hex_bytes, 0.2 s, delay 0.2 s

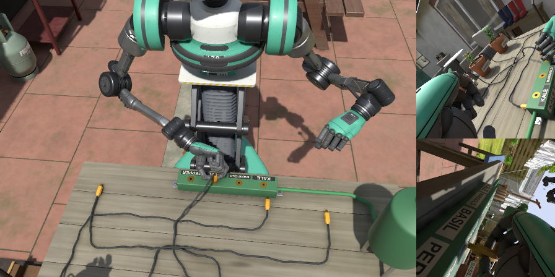R -11 964 606, 18 40 -90, 98 2 21, 3, tips 17 34 106, 18 59 108, 6 45 63, -10 43 56, -22 42 51. L 308 839 633, -33 91 -24, 74 41 52, 18, tips 17 -24 106, 17 -70 108, 6 -43 74, -10 -40 66, -21 -39 60. Base. Camera 1035, -3 78 63, 100 4 0

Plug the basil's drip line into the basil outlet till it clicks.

80B8007FD800800800FFF800800800800800800800800800800800800800800800800800800800800800D03800800800800800800800800800800800800800800800800800800
